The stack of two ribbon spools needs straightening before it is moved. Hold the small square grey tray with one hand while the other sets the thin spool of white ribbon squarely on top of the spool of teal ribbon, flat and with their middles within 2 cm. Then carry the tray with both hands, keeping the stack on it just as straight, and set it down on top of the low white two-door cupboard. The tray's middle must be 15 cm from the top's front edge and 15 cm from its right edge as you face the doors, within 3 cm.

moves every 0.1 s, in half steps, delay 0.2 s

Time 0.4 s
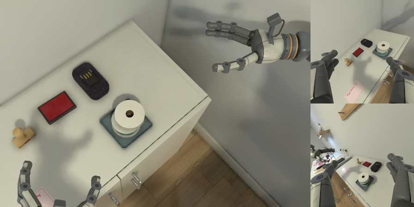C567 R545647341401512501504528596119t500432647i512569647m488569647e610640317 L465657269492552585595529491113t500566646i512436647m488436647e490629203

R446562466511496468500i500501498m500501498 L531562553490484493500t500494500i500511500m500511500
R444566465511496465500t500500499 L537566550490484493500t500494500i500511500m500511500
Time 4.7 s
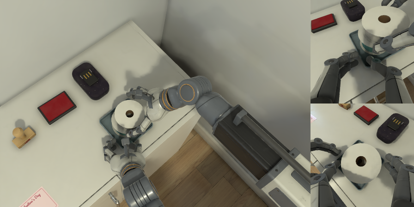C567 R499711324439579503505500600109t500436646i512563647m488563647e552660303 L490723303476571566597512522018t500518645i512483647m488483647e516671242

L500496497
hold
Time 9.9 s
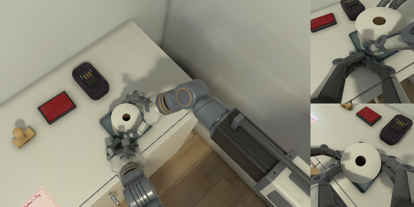C567 R497711322439579503505500600090t500443646i512549647m488551647e550660301 L490723303476571566597512522000t500507645i512498646m488494647e516672242

hold
hold
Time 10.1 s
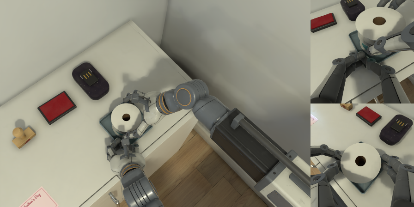C567 R497711322439579503505500600101t500439646i512557647m488557647e550660301 L490723303476571566597512522000t500507645i512498646m488494647e516672242

hold
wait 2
R511496497
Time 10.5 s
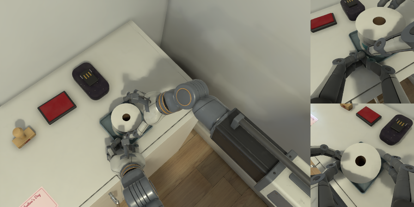C567 R497711322439579503505500600101t500440646i512558647m488558647e550660301 L490723303476571566597512522000t500507645i512498646m488494647e516672242

R523496498501502501500
R534496498506508503500
R538496497507514504500t500506500i500497500m500496500
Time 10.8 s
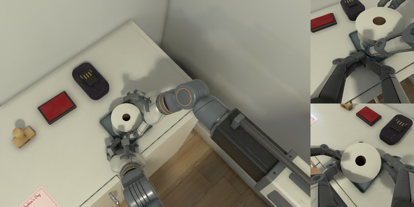C567 R498711321438579503505500600101t500440646i512558647m488558647e553660300 L490723303476571566597512522000t500507645i512498646m488494647e516672242

R541498497508518506500i500490500m500490500
R540500498508518506500t500510500i500489500m500489500
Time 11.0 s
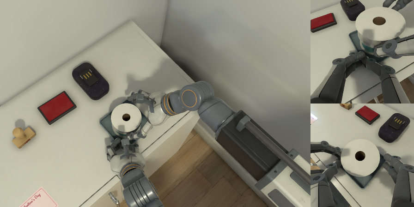C567 R502711321438578507509498600101t500440646i512558647m488558647e557660297 L490723303476571566597512522000t500507645i512498646m488494647e516672242

R538502499510518504500t500509500i500489500m500489500
R538504502511518506500i500489500m500488500
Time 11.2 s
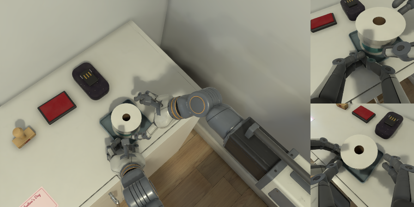C567 R505711321437577512514496599094t500444646i512556647m488555647e559660295 L490723303476571566597512522000t500507645i512498646m488494647e516672242

R535508502511518506500t500505500i500489500m500488500
R531514503508516506500t500505500i500488500m500488500 Lt500496498m500506497
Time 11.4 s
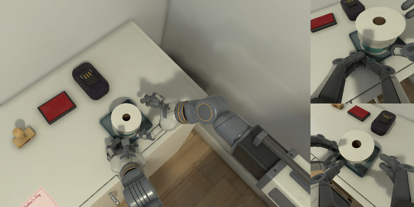C567 R509711322436575519521493598082t500449646i512548647m488548647e563661291 L490723303476571566597512522000t500507645i512498646m488494647e516672242

R517520503506510503500t500507500i500488500m500488500 Lt500499499i500501499m500502499
R506524503t500508500i500488500m500488500 Lt500501500i500499500m500499500
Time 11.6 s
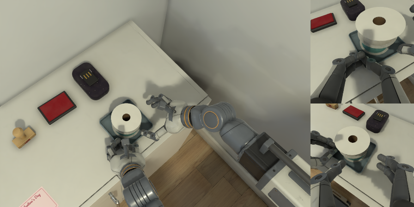C567 R514713322436572527529489595070t500453646i512540647m488539647e568664286 L490723303476571566597512522000t500507645i512498646m488494647e516672242

R496520501t500510500i500488500m500488500 Lt500502500i500497500m500498500
R494514500t500512500i500487500m500487500 Lt500503500i500496500m500496500
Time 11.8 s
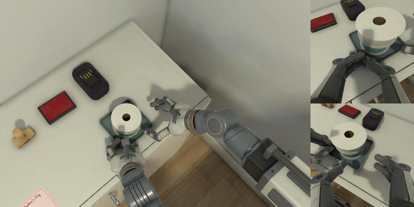C567 R515715323436571530532488594059t500457646i512533647m488533647e569667285 L490723303476571566597512522000t500508645i512498645m488494647e516672242

R494508500t500512500i500489500m500494500 Lt500504500i500495500m500495500
Rt500512500i500494500m500494500 Lt500511500i500488501m500488500
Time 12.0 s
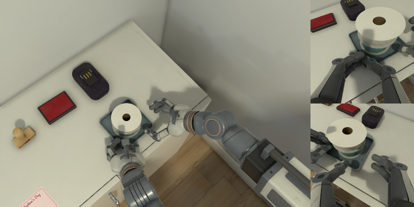C567 R514718323436571530532488594046t500463646i512527647m488526647e568668286 L490723303476571566597512522000t500509645i512497646m488493647e516672242

Rt500513500i500496500m500496500 Lt500508500i500489501m500487500
Rt500502499i500497499m500497499 Lm500490500
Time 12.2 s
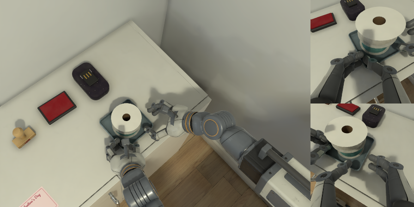C567 R514719323436571530532488594033t500470646i512520647m488521647e568669286 L490723303476571566597512522002t500511645i512494645m488491647e516672242

Rt500504498i500494498m500494498 Lm500498500
Rt500501500i500499500m500499500 Li500498500
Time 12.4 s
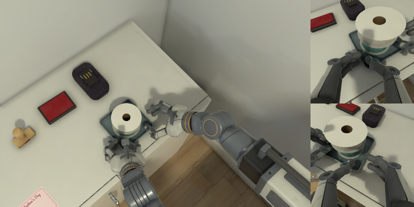C567 R514719323436571530531488594024t500477646i512518647m488518647e568669286 L490723303476571566597512522016t500518645i512486646m488482647e516672242

Rt500507499i500497499m500497499
R500502500t500512497i500493498m500493498 Lm500502500
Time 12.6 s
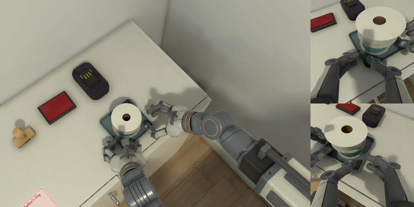C567 R514718323437571530531488594021t500477645i512515646m488516646e568669286 L490723303476571566597512522019t500518645i512484646m488481647e516672242

R499506501t500501501i500502501m500501501
R499508501t500501500i500499500m500499500
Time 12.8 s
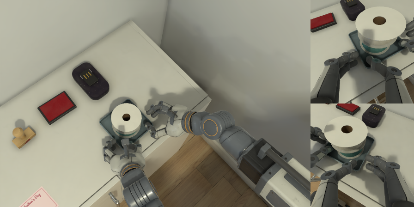C567 R514719323436571530531488594017t500481645i512515646m488515646e568669286 L490723303476571566597512522018t500518645i512483646m488482647e516672242

R500508500t500496502i500505501m500505501
R500508500m500503501
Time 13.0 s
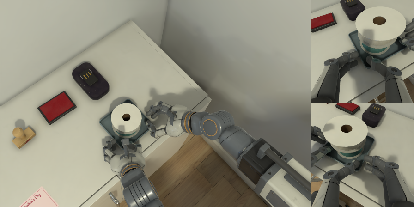C567 R514720324436571530532488594011t500484644i512513646m488513646e567670286 L490723303476571566597512522018t500518645i512483646m488483647e516672242

R501508499i500503501
R501506499
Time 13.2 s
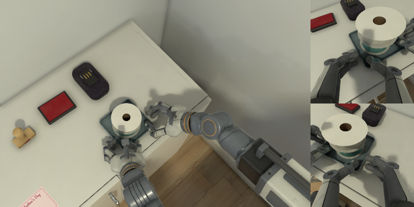C567 R513721324436571530531488594015t500483645i512515646m488515646e567671287 L490723303476571566597512522018t500518645i512483646m488483647e516672242

R501506499
R500508500
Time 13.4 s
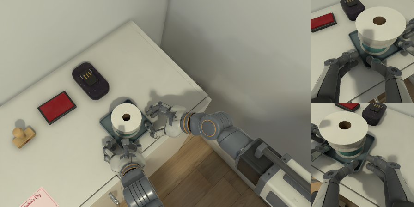C567 R513722324436571530531488594017t500482645i512516646m488516647e567671287 L490723303476571566597512522018t500518645i512483646m488483647e516672242

R501498499
hold
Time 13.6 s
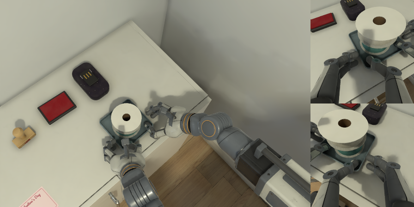C567 R514722324436571530532488594017t500482645i512517647m488517647e567672287 L490723303476571566597512522018t500518645i512483646m488483647e516672242

hold
hold
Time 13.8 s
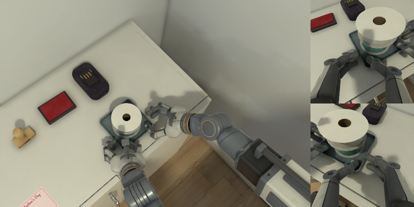C567 R514722324436571530531488594017t500482645i512517647m488517647e567672287 L490723303476571566597512522018t500518645i512483646m488483647e516672242

Rt500499501
hold
R499498499
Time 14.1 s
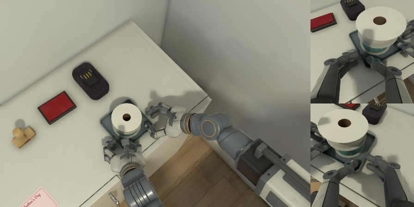C567 R514722324436571530531488594017t500482645i512517647m488517647e567672287 L490723303476571566597512522018t500518645i512483646m488483647e516672242

R493498493 L506498503
R488498487 L513498510
R486498486 L514498512
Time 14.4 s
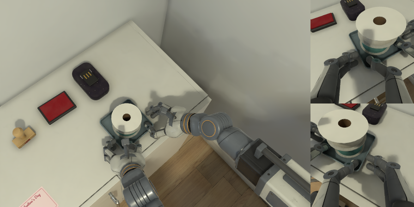C567 R513722323436571530532488594017t500482646i512517647m488517647e567672286 L491723303476571566597512522018t500518645i512483646m488483647e516672242

R489498488 L513496510
R492498491 L510496507
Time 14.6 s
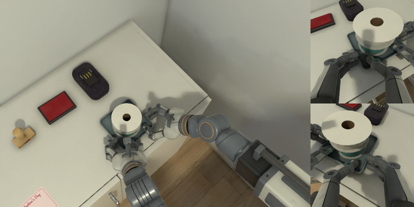C567 R512722322437571530531488594018t500482646i512517647m488517647e566672285 L492723305476571566597512522018t500518645i512483646m488483647e518672243

R493498493m500498499 L508498506
Rt500498500m500496499
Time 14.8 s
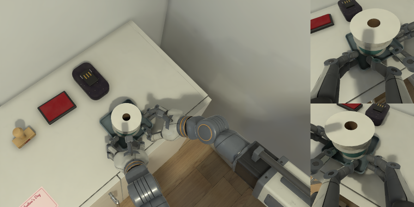C567 R511722321437571531532488594019t500483646i512517647m488520648e565672285 L493723305476571566597512523020t500518645i512483646m488478648e518672244

Lm500505498
Rt500497500m500494498 Lt500497499i500502499m500507497
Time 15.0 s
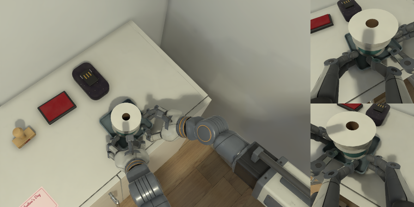C567 R511722321437571531532488594019t500483646i512517647m488521648e565672284 L493723306476571566597512523021t500518645i512483646m488477648e518672244

Rm500493498 Lt500494498i500505499m500510497
Rt500497501m500492498 Lt500492497i500506498m500512497
Rt500497501m500492498 Lt500493497i500506498m500513497
Rm500491498 Lt500505502i500496501m500507499
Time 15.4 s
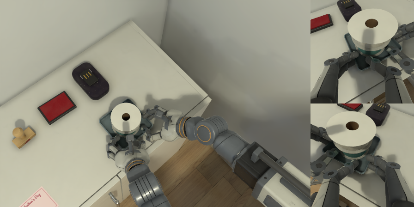C567 R511722321437571531532488594019t500483645i512517647m488521647e565672284 L493723306476571566597512523018t500516644i512485646m488476647e519672244

Rt500497501m500490498 Lm500508499
Rm500490497 Lm500509499
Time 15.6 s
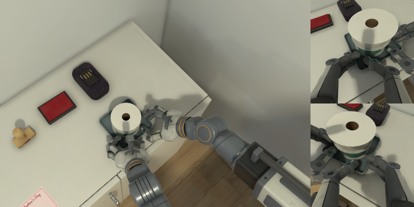C567 R511722321437571531532488594019t500482645i512517647m488521647e565672284 L493723306476571566597512523010t500510642i512489644m488477647e518672244

Rt500497501m500490497 Lm500511498
R496496496m500489497 L504494502m500513498
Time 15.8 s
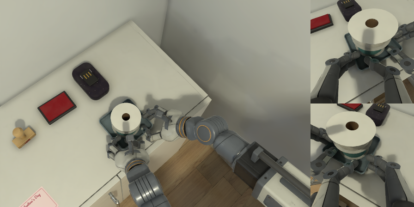C567 R511722321437571531532488594019t500482645i512517647m488520647e565672284 L493723306476571566597512523019t500516645i512485646m488476648e519672244

R496492496 L504490502m500514497
R497484494m500489497 L506484503m500515496
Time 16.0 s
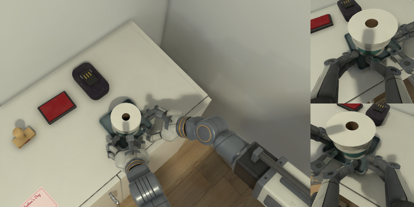C567 R511722321437571531532488594019t500482646i512517647m488520647e565671284 L493723306475571566597512523020t500517645i512483646m488476648e519672244

R497476494m500488497 L506478503m500517495
R497476494 L506476503m500518494
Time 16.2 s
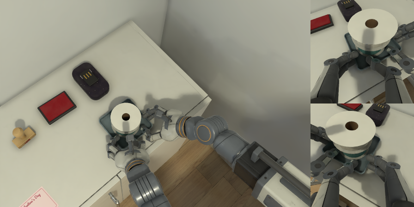C567 R511721321437571531532488594020t500481646i512517647m488519647e565670284 L493722306475571566597512523021t500518645i512483646m488476649e519671244

R496482496m500487496 L504480502m500519494
R496488496 Lm500520494
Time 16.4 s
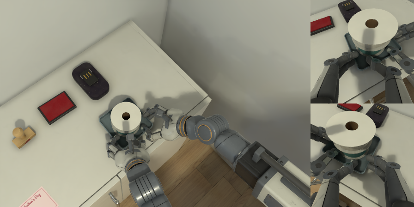C567 R511719321437571531532488594020t500481646i512517647m488520647e565669284 L493720306475571566597512523021t500518645i512483646m488477648e519669244

Rt500499500m500486495 L506494503m500520493
Lm500520493
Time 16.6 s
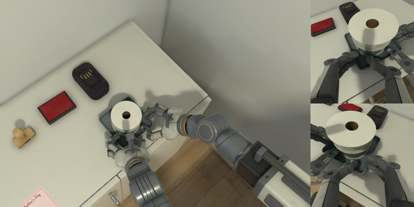C567 R511718321437571531532488594020t500481646i512517647m488520647e565668284 L493718305475571566597512523020t500518645i512483646m488478648e519668244

Rm500485495 Lm500520493
Lm500520493
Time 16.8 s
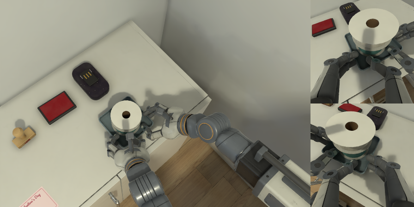C567 R511717321437571531532488594020t500481646i512517647m488520647e565668284 L493718305475571566597512523019t500518645i512483646m488479647e519668244

R499490499m500484495 L510490510m500520493
R501482507m500483494 L514482517m500521492
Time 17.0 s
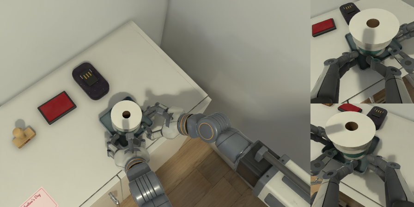C567 R511717322437571531532488594020t500481646i512517647m488520647e565668284 L493718305475571566597513523019t500518645i512483646m488480647e519668244

R508480523t500500501 L521478533
R515480536m500482494 L527478546m500521492
